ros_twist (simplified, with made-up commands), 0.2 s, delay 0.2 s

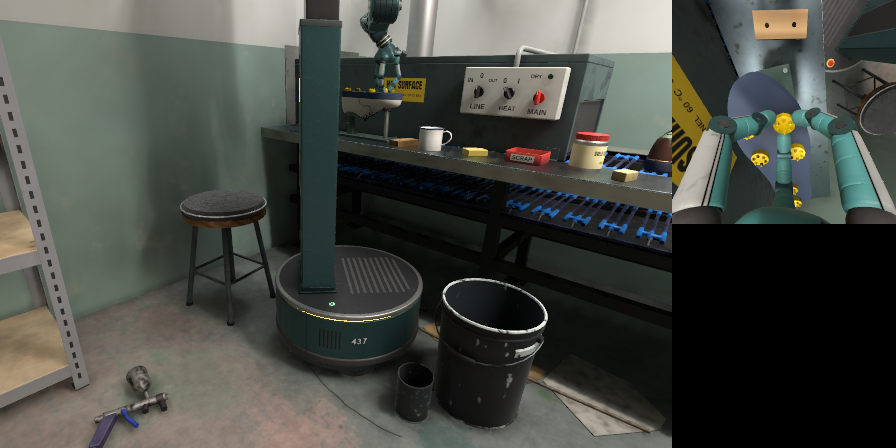R 164 340 883, -1 1 -100, -100 2 1, 22, tips 0 -20 151, 17 10 152, -17 10 152. Base. Camera -197 -1219 910, 11 93 -35, 99 -11 3

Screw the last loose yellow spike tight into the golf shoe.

twist: {linear: {x: 0.001, y: 0.001, z: 0.006}, angular: {x: 0.00, y: 0.04, z: 1.26}}
gripper: {position: 0.027}
thumb: {thumb_x: 0.000, thumb_y: -0.013, thumb_z: 0.001}
index: {index_x: 0.011, index_y: 0.010, index_z: 0.002}
middle: {middle_x: -0.006, middle_y: 0.006, middle_z: 0.000}
cmd_vel: {linear: {x: 0.000, y: 0.000}, angular: {z: 0.00}}
